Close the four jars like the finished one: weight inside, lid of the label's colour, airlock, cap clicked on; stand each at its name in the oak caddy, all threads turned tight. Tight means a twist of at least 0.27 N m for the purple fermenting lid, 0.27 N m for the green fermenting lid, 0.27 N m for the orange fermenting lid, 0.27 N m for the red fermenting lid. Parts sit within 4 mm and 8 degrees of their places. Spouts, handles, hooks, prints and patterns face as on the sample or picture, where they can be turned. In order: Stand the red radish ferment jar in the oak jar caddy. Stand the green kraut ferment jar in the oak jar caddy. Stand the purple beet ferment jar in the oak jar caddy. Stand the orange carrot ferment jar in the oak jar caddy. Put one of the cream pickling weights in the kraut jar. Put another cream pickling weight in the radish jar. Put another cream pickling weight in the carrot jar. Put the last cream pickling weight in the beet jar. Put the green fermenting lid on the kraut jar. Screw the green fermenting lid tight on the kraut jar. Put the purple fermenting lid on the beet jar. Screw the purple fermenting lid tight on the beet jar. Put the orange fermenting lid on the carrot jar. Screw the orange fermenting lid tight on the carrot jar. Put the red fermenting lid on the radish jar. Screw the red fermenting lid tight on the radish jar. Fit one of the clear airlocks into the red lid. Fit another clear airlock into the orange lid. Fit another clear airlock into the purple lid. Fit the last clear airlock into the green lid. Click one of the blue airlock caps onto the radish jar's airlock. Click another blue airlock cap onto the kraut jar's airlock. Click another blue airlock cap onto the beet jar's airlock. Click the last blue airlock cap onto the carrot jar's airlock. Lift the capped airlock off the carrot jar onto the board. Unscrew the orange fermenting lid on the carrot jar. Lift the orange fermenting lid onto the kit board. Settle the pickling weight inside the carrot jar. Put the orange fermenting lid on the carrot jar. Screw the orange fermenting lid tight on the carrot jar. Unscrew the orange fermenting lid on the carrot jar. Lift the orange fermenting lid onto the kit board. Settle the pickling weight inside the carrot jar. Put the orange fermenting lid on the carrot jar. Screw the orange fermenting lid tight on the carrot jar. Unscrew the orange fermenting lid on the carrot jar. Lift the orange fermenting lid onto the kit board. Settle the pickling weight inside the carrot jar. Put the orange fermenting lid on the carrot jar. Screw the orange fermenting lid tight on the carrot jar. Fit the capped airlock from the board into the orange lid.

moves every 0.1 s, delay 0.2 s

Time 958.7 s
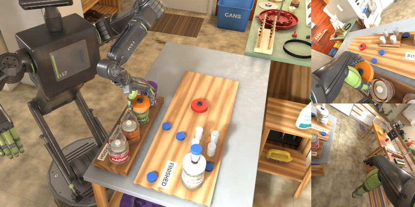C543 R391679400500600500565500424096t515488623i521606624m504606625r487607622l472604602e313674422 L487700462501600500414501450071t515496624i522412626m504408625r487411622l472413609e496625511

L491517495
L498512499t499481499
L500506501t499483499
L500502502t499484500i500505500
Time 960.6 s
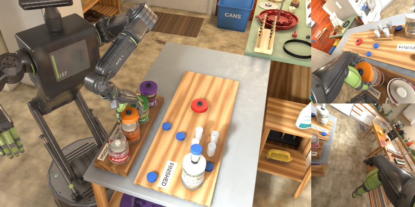C543 R391679400500600500565500424096t515488623i521606624m504606625r487607622l472604602e313674422 L478711455500600500414500449071t515496624i521412625m504408625r487411622l472413609e491631501

L500509502
L501505502
L501501502
hold
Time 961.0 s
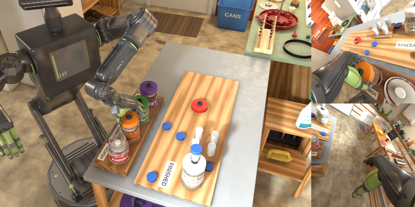C543 R391679400500600500565500424096t515488623i521606624m504606625r487607622l472604602e313674422 L478716455500600500414500449071t515497624i521412625m504409625r487411622l472413609e491634499

hold
L500500502500510500500t498488500i500502500m500505500
L498501502500522500500
L497501502500534500500e504490510
L496501502500544500500t497489500e514495515
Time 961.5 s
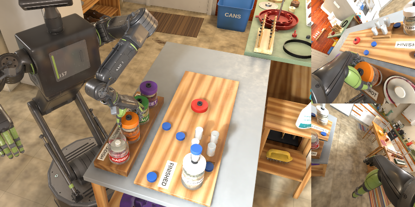C543 R391679400500600500565500424096t515488623i521606624m504606625r487607622l472604602e313674422 L478716455500600500411500454072t515497624i521412625m504409625r487411622l472413609e492633499

L496501502500548500500e523503520
L496501503500549500500e526503525
L496501504500550500500e524500529
L496501505500550500500e525500533
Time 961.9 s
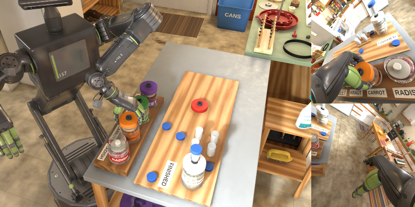C543 R391679400500600500565500424096t515488623i521606624m504606625r487607622l472604602e313674422 L476716454500600500401500511072t516497624i521412625m504409625r487411622l472413609e497632506

L497501506500550500500e527504538
L497501506500550500500e527508541
L498501507500549500500e524510542
L499501507500548500500t496490500r501502500e519509539
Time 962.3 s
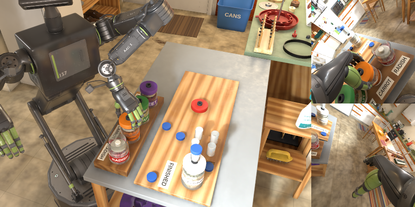C543 R391679400500600500565500424096t515488623i521606624m504606625r487607622l472604602e313673422 L475716455500600500433500574072t516497624i521411625m504408625r487411622l472413609e508632520

L500501507500542500500
L501501507500537500500
L501501506501533500500t497491500
L501501505501530500500m501507500
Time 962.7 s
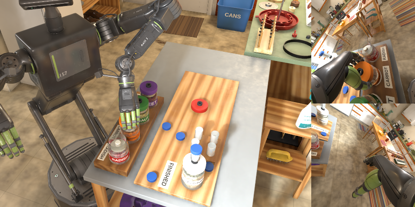C543 R391678400500600500565500424096t515488623i521606624m504606625r487607622l472604602e313674422 L474716457500600500494500600072t515496624i521411625m504408625r488410622l472413609e516635536

L502500504500527500500e512521509
L502500504499527500500t499490500e520540511
L502500505500528501500m500507500e518545506
L503500504501531500500
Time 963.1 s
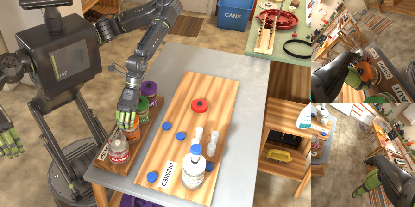C543 R391679400500600500565500424096t515488623i521606624m504606625r487607622l472604602e313674422 L474716458501600500538500592072t514496624i521411625m504408625r488410621l472413609e519638540

R500499501 L503500504501535500500
L504500504500540500500
L504500504500545500500
L505500504500548500500e494516467
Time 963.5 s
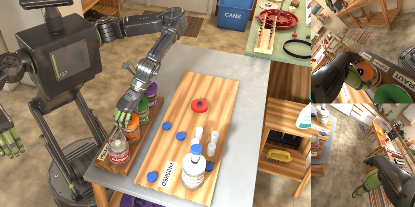C543 R391679400500600500565500424096t515488623i521606624m504606625r487607622l472604602e313673422 L475716459501600500575499567072t514496624i521411625m504408625r488410621l472413609e524654541

L505500503501549500500t500491500r500503500e490510462
L505500502501550500500e486506459
L505500501500550500500e483506458
L505500500500550499500e480504459
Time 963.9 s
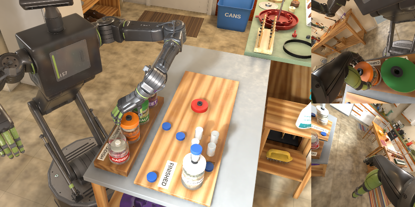C543 R391679400500600500565500424096t515488623i521606624m504606625r487607622l472604602e313673422 L477717460500600500600500504072t514496624i521411625m504408625r488410621l472413609e522662528

L505500499500548499500i500502500m501505500e478500461
L504500499501543499500t500491500i500501500e479499467
L503500499501534499500t499492500e483496477
L502500500500522499500
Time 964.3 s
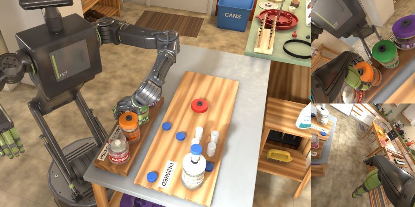C543 R391679400500600500565500424096t515488623i521606624m504606625r487607622l472604602e313674422 L478717460500600499577500437072t515497624i521412625m504408625r487411621l472413609e515663512

L501499501500510499500t499493500m500504500
Lt499493501i499500500
Lt499494501r500501500
hold
